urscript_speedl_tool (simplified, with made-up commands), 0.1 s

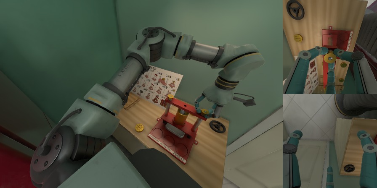R 466 405 -13, 0 100 0, -42 0 91, 142, tips 0 -82 147, 71 41 147, -71 41 147. L 294 342 281, 0 100 1, -11 0 -99, 24, tips 0 19 145, 18 -3 144, -22 -7 146. Base. Head 44 39. Camera 595, 0 64 77, 100 0 0

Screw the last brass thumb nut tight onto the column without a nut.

right: speedl(in_tool([0.000, 0.000, 0.000, 0.00, 0.00, 0.00]), a=5)
right: rq_move(0)
right: set_thumb([0.000, 0.000, 0.000])
right: set_index([0.000, 0.000, 0.000])
right: set_middle([0.000, 0.000, 0.000])
left: speedl(in_tool([0.000, 0.000, 0.000, 0.00, 0.00, 0.00]), a=5)
left: rq_move(206)
left: set_thumb([0.000, 0.017, 0.003])
left: set_index([0.012, -0.008, 0.003])
left: set_middle([-0.014, -0.008, 0.002])
set_base([0.000, 0.000, 0.00])
set_head([0.00, 0.00])
